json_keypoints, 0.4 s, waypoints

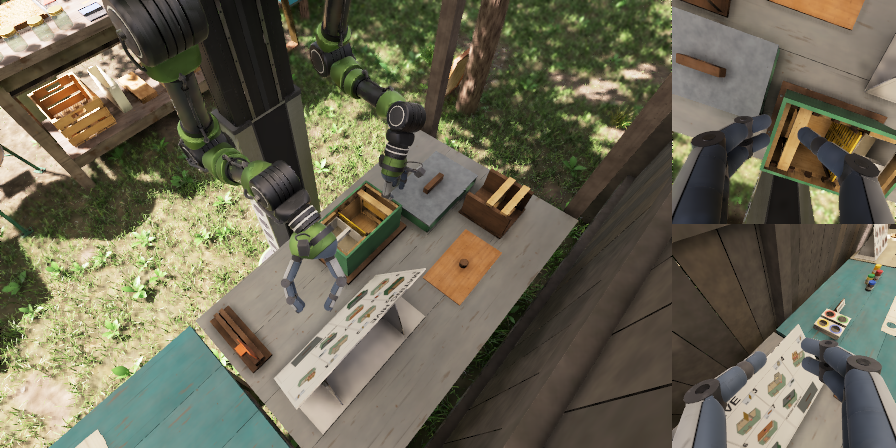R 490 -295 406, 58 -58 -57, -70 -71 0, 37, tips 0 -28 145, 12 27 147, -12 27 147. L 317 137 199, 3 8 -100, 28 -96 -7, 29, tips 0 24 145, 12 -22 146, -12 -22 146. Base. Camera 740 -409 1090, -43 32 -84, 68 73 -6
{"right": {"points": [420.4, -226.4, 475.3, 510.5, -275.0, 406.3, 470.0, -315.8, 406.2], "thumb": [0.0, -27.8, 145.3], "index": [11.5, 26.8, 146.8], "middle": [-11.5, 26.7, 146.6]}, "left": {"points": [314.3, 128.0, 318.8, 324.2, 113.9, 197.5, 310.7, 160.7, 200.8], "thumb": [0.0, 23.7, 145.2], "index": [11.5, -22.3, 146.3], "middle": [-11.5, -22.3, 146.3]}, "base": [0.0, 0.0, 0.000]}

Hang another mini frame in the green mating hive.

{"right": {"points": [420.8, -226.5, 475.2, 510.7, -275.1, 406.2, 470.3, -315.8, 406.1], "thumb": [0.0, -27.9, 145.2], "index": [11.5, 26.7, 146.7], "middle": [-11.5, 26.5, 146.5]}, "left": {"points": [400.5, 205.8, 320.5, 420.8, 199.2, 199.8, 387.3, 234.7, 202.2], "thumb": [0.0, 23.8, 145.2], "index": [11.5, -22.5, 146.3], "middle": [-11.5, -22.5, 146.3]}, "base": [-0.1, 0.2, 0.000]}
